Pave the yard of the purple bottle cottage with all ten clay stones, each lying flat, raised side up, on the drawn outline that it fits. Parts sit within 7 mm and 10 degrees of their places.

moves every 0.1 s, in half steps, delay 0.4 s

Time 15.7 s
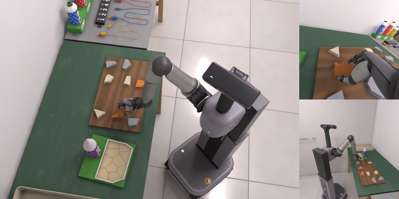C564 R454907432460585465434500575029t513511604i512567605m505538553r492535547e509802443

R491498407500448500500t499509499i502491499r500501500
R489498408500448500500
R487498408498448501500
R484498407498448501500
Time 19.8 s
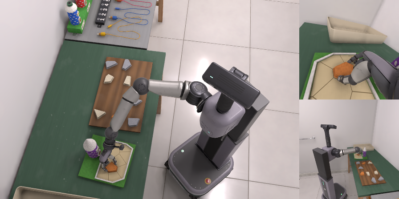C564 R441919356532585458421500439032t513509604i513569605m505538553r492536547e485847441

Rm500499506r500499505
R503496500m500500505r500499504
R503492500r500500503
R503484500t500501500i500499500m500500502
R505472503500502500500t500506500i500495500m500500501
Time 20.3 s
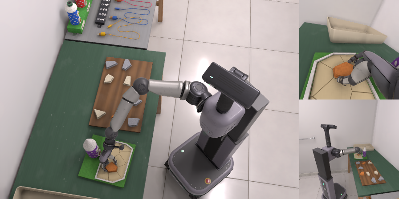C564 R441919356532585458421500439034t513507604i513571605m505536558r492534552e485847441

R509460514500506500500t500501500i500499500
R519450539500516500500t500505500i500495500
R530450568500526500500t500499500i500501500
R540456599500534500500
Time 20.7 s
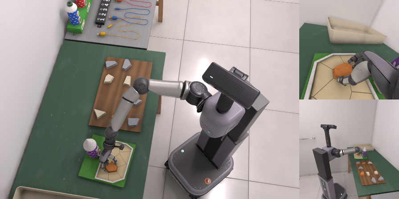C564 R441918356532585457421500439034t513507604i513571605m505536562r492534555e485847441

R545466621500540500500
R545478631502542499500
R543490635502544499500
R539496636502544499500
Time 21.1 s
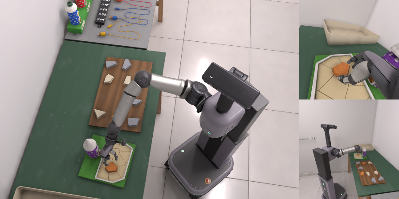C564 R444911363528585455415500447029t513511604i513568605m505537562r492534555e487838446

R536498636503542500500
R532498634503542500500
R528500632503542500500
R522500632503544500500
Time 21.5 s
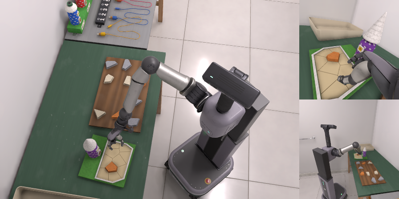C564 R450907383517585449405500468031t513510604i513569605m505537562r492534555e496822456

R520500631503544500500e549458512
R515500632503544500500e540450486
R511498630503544500500e530452468
R507498629502542499500e523462471
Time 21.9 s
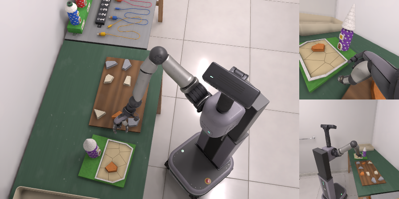C564 R455907405504585447400500491031t513509604i513569605m505537562r492534555e506814465

R503498630502542499500e516472472
R498498631502544499500e505478468
R495500630503544500500e493486459
R491498628503544500500e479492452
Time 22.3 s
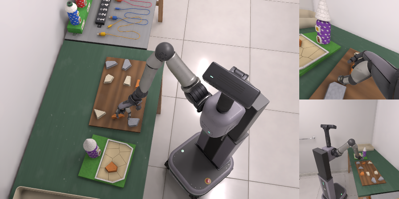C564 R456907427491585448401500516031t513509604i513569605m505537562r492534555e513807466

R489498625503542500500e469502450
R483498625502544499500e461510449
R479500626502544499500e455522451
R473498625502544499500e458528467
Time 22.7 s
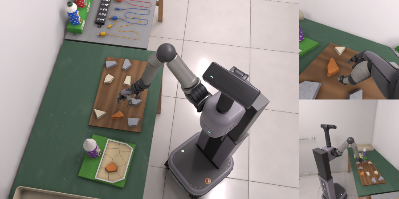C564 R456907448480585452408500539031t513509604i513569605m505537562r492534555e515803461

R470498625503544500500e468528493
R468496625503544500500e477528516
R465498624501544502500e484530531
R462498624500544500500e485532538
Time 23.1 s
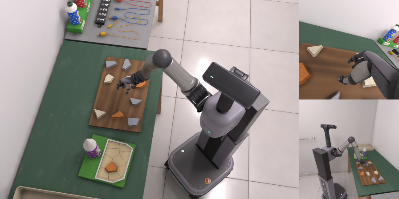C564 R452907469469586459420500560031t513509604i513569605m505537562r492534555e510804453

R456498624500544500500
R451502623502544499500
R449508621502542499500
R447516616502542499500
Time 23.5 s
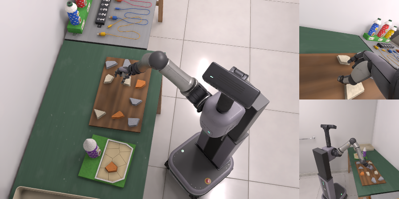C564 R446907490460586468437500578031t513509604i513569605m505537562r492534555e506808454

R450522606502540499500
R459526583503534500500
R470528555503524500500
R484524528501514502500
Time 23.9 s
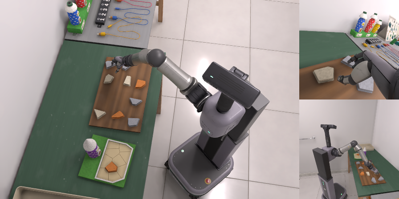C564 R438908511455586478457501590031t513509604i513569605m505537562r492534555e503815462

R493518511
hold
R502504499
hold
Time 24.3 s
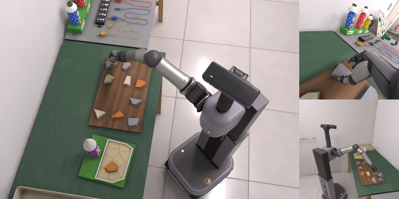C564 R431913524452587487474500597031t513509604i513569605m505537562r492534555e500825467

hold
hold
R502504499
R502512499
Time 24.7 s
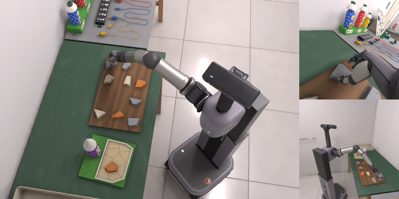C564 R431915525451587488476500597031t513509604i513569605m505537562r492534555e498829468

R500520497
R500522497t500504500i500496500
R500520497t500505500i500495500
R502516499t500505500i500495500
Rt500504500i500495500
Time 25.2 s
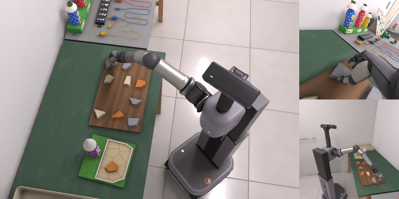C564 R431916525451587488476500597031t513509604i513569605m505537562r492534555e498829468

Rt500504500i500495500
Rt500500499i500499500
Rt500504499i500495499m500500499r500500499
Rt501507499i501493499m500500497r500500497
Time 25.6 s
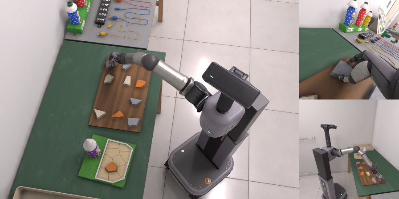C564 R431920525451587488476500597024t513514605i513564605m505537562r492534555e497832467

hold
R502494496t500508499i501492499m500500497
R502486496t500508499m500500497r500500498
R503474495t500509499r500500498
R505462491500504500500m500500497r500500498
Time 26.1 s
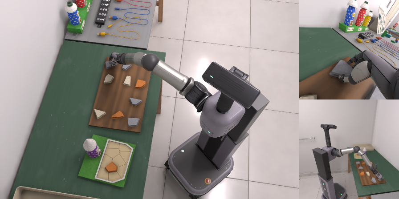C564 R431920525451587488476500597022t513515604i513562605m505537560r492534553e497833467

R511450473500512500500i501492498r500500498
R518446444500524500500m500500498r500500498
R527448413502534499500
R536458386502542499500m500501498r500501498
